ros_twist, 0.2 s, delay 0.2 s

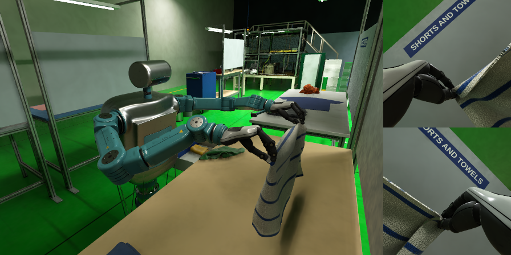R 748 -154 1157, 74 8 -67, 67 7 74, 0, tips 16 39 125, 21 52 126, 6 53 127. L 748 254 1141, 74 -8 -67, -67 7 -74, 0, tips 17 -44 124, 23 -58 125, 4 -48 125. Base. Camera 886 -685 1435, -57 75 -34, 80 60 -3

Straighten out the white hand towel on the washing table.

right_twist: {linear: {x: 0.001, y: -0.003, z: -0.006}, angular: {x: -0.04, y: 0.00, z: 0.17}}
right_gripper: {position: 0.000}
right_thumb: {thumb_x: 0.000, thumb_y: 0.000, thumb_z: 0.000}
right_index: {index_x: 0.000, index_y: 0.000, index_z: 0.000}
right_middle: {middle_x: 0.000, middle_y: 0.000, middle_z: 0.000}
left_twist: {linear: {x: 0.000, y: 0.000, z: -0.006}, angular: {x: 0.00, y: 0.00, z: 0.00}}
left_gripper: {position: 0.000}
left_thumb: {thumb_x: 0.000, thumb_y: 0.000, thumb_z: 0.000}
left_index: {index_x: 0.000, index_y: 0.000, index_z: 0.000}
left_middle: {middle_x: 0.000, middle_y: 0.000, middle_z: 0.000}
cmd_vel: {linear: {x: 0.000, y: 0.000}, angular: {z: 0.00}}
